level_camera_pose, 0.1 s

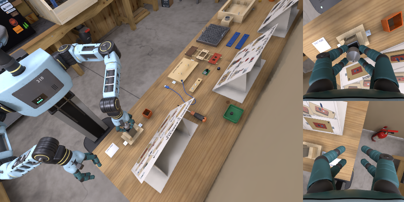R -387 668 113, 37 91 -17, -42 0 -91, 36, tips 19 -26 131, 19 26 131, -19 26 131, -19 -26 131. L -275 730 342, 0 100 0, 90 0 44, 23, tips 18 20 131, 19 -20 131, -19 -20 131, -19 20 131. Base. Camera 861, -15 82 55, 98 18 0
R403667278537591483458500409036t500500500i500500500m500500500r500500500 L431682335500600500590500544023t500500500i500500500m500500500r500500500 B500500500

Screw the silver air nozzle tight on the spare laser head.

Rt500500499i500500499r500499500 L431683336500600499551500586023i500499500m500499500
